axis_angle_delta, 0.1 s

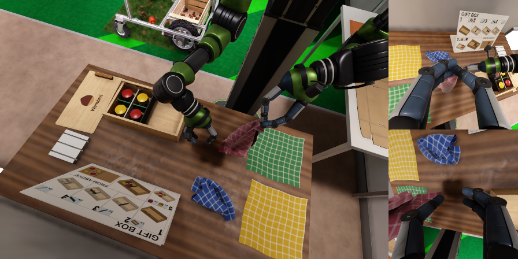R 535 -194 216, 17 28 -94, 5 -96 -28, 34, tips 0 -26 145, 12 25 147, -12 25 147. L 505 -46 416, 64 -30 -71, -24 -95 18, 0, tips 0 3 144, 12 -1 147, -12 -6 146. Base. Camera 777 -179 813, -41 -8 -91, -34 94 7

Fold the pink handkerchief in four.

right position: 1.9 0.8 0.7; rotation: 0.04 0.88 -0.47 11.7; gripper: 3.4; thumb: 0.0 0.0 0.0; index: 0.0 0.0 0.0; middle: 0.0 0.0 0.0
left position: 0.0 0.0 0.0; thumb: 0.0 -1.3 -0.7; index: 0.0 1.2 -0.6; middle: 0.0 1.0 -0.5
base: 0.0 0.0 0.0
